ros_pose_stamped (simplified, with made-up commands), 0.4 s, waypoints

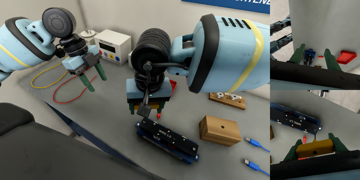R 380 68 143, 0 -1 -100, -40 92 -1, 75. L 419 270 156, -7 -34 -94, 98 -18 -1, 56. Base. Camera 174 27 484, 61 23 -76, 36 -93 0
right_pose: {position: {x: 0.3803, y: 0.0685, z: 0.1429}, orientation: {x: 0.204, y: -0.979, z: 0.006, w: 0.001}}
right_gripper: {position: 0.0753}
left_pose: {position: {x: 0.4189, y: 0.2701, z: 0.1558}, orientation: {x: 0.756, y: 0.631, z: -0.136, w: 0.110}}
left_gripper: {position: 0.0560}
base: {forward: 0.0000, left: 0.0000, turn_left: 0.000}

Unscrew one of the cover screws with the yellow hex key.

right_pose: {position: {x: 0.3796, y: 0.0695, z: 0.1445}, orientation: {x: 0.586, y: -0.811, z: 0.004, w: -0.002}}
right_gripper: {position: 0.0636}
left_pose: {position: {x: 0.4189, y: 0.2702, z: 0.1557}, orientation: {x: 0.756, y: 0.631, z: -0.136, w: 0.110}}
base: {forward: -0.0001, left: 0.0000, turn_left: 0.000}
